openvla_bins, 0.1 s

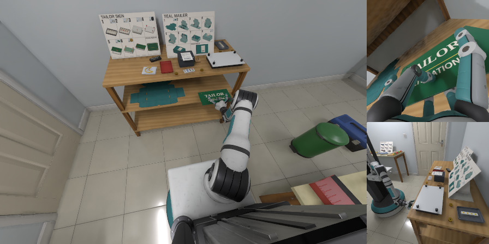R 309 -221 1137, -18 -74 64, 3 65 76, 32, tips 0 13 128, 86 -28 146, 14 26 156, -13 26 156, -85 -28 147. Base. Head -11 55. Camera 1364, 0 -57 -82

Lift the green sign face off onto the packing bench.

127 125 130 128 128 128 27 128 128 128 128 128 128 128 128 128 128 128 128 128 128 128 128 128 128 128 128
